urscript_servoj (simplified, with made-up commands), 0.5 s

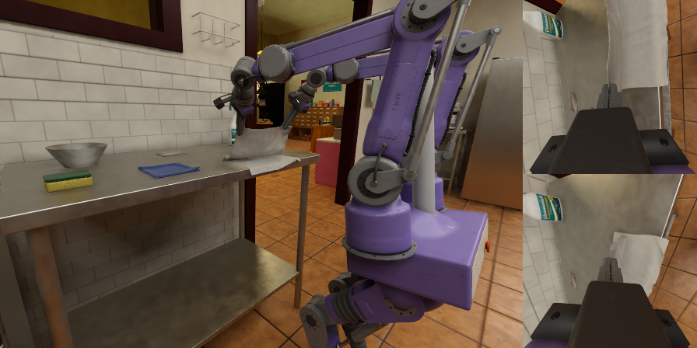R joints -25 -18 89 -25 48 124, 412 -49 1040, 61 0 -79, -79 0 -61, 2. L joints 20 -16 93 43 59 -132, 417 198 1028, 57 -37 -73, -79 0 -61, 2. Torso joints 236. Camera -283 774 1102, 69 -68 -25, -70 -71 2
right: servoj([-0.4283, -0.3198, 1.5446, -0.4276, 0.8353, 2.1693])
right: rq_move(249)
left: servoj([0.3499, -0.2822, 1.6263, 0.7501, 1.0319, -2.3033])
left: rq_move(249)
set_torso([0.236])

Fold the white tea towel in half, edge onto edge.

right: servoj([-0.4165, -0.2997, 1.5112, -0.3930, 0.8530, 2.1394])
right: rq_move(255)
left: servoj([0.3446, -0.2683, 1.5938, 0.7305, 1.0470, -2.2788])
left: rq_move(255)
